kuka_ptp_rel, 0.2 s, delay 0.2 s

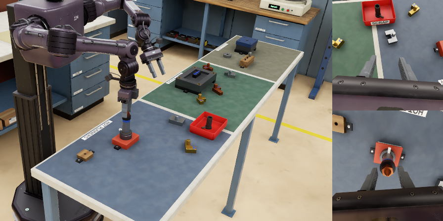R joints 106 29 -112 102 -73 10 154, 472 -113 158, 0 0 -100, -11 99 0, 45. L joints 100 82 -106 131 -48 -19 -72, 479 234 202, 57 -24 -79, -39 -92 -1, 50. Torso joints 803. Base. Camera 1049 -1357 964, -27 83 -50, 93 35 8

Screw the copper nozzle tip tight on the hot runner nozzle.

R: PTP_REL {A1 5.62, A2 1.69, A3 -2.32, A4 2.05, A5 0.30, A6 3.92, A7 -4.71}
L: PTP_REL {A1 -0.05, A2 -0.14, A3 -0.04, A4 -0.11, A5 0.07, A6 -0.04, A7 0.00}
